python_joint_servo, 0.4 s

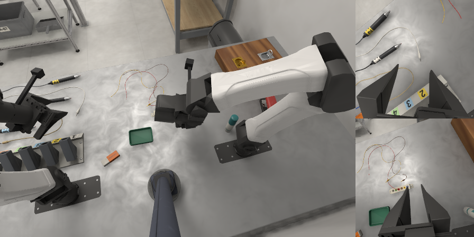R joints 73 -17 134 55 125 -105, 254 -126 115, 58 -6 -81, -10 -100 1, 30. L joints -20 -16 134 47 71 113, 340 303 86, 34 -22 -91, -74 -66 -12, 75. Camera -97 -17 627, 46 -12 -88, -26 -97 0
right.servo_j([1.267, -0.305, 2.339, 0.968, 2.184, -1.826])
right.gripper.move(0.030)
left.servo_j([-0.349, -0.287, 2.346, 0.819, 1.246, 1.972])
left.gripper.move(0.075)

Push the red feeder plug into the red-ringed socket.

right.servo_j([1.229, -0.360, 2.334, 1.018, 2.156, -1.863])
